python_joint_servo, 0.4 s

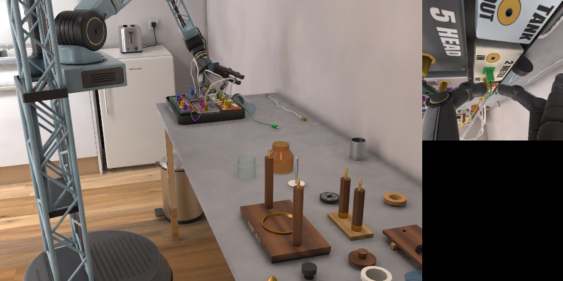R joints -37 59 -3 86 -41 59 70, 715 263 86, 16 -61 -77, 98 -1 21, 20, tips 0 -23 158, 30 125 157, 0 20 160, -30 125 157. Torso joints 576. Base. Camera -250 -1659 599, 41 85 -33, 90 -44 -3
arm.servo_j([-0.648, 1.035, -0.046, 1.501, -0.715, 1.021, 1.217])
arm.gripper.move(0.020)
arm.move_thumb(0.000, -0.023, 0.158)
arm.move_index(0.030, 0.125, 0.157)
arm.move_middle(0.000, 0.020, 0.160)
arm.move_ring(-0.030, 0.125, 0.157)
torso.move(0.576)
base.move(0.000, 0.000, 0.000)

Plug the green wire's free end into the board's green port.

arm.servo_j([-0.631, 0.992, -0.017, 1.472, -0.723, 1.012, 1.114])
arm.move_middle(0.000, 0.021, 0.160)
